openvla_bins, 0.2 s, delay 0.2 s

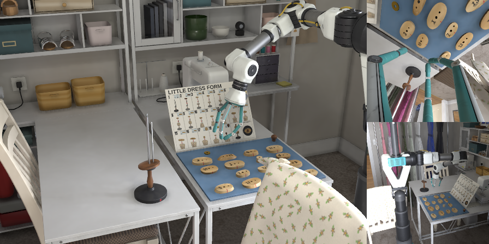R 161 58 1782, -28 93 24, 42 35 -84, 45, tips 0 -70 200, 7 4 200, -7 4 200. Base. Camera 1698, -1 -92 -39

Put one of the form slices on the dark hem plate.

144 154 149 129 135 129 67 128 128 128 128 128 128 128 128 128 128 128 128
